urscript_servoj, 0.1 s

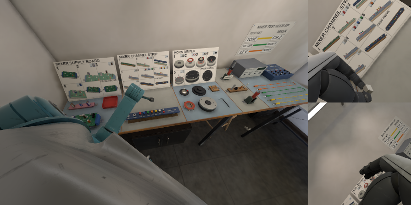R joints 9 44 20 106 121 -59 37, 438 -300 448, 0 100 10, 100 0 2, 96, tips 15 -12 123, 21 106 124, 4 106 125. L joints 2 14 4 123 -21 -92 32, 403 399 145, 1 22 -98, -75 -64 -15, 1, tips 16 -35 125, 16 -58 126, 6 -45 63. Torso joints 428. Base. Head 35 50. Camera 97 44 640, 53 37 -77, 57 -82 0
servoj([0.1652, 0.7666, 0.3523, 1.8474, 2.1154, -1.0251, 0.6391]) # right
rq_move(0) # right
set_thumb([0.015, -0.012, 0.123]) # right
set_index([0.021, 0.106, 0.124]) # right
set_middle([0.004, 0.106, 0.125]) # right
servoj([0.0386, 0.2435, 0.0642, 2.1537, -0.3600, -1.5984, 0.5566]) # left
rq_move(251) # left
set_thumb([0.016, -0.035, 0.125]) # left
set_index([0.016, -0.058, 0.126]) # left
set_middle([0.006, -0.045, 0.063]) # left
set_torso([0.428])
set_base([0.000, 0.000, 0.0000])
set_head([0.6110, 0.8720])

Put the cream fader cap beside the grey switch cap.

servoj([0.1786, 0.1995, -0.1159, 2.0168, -0.4272, -1.6773, 0.6816]) # left
rq_move(255) # left
set_thumb([0.017, -0.047, 0.121]) # left
set_index([0.018, -0.048, 0.122]) # left
set_head([0.6121, 0.8722])
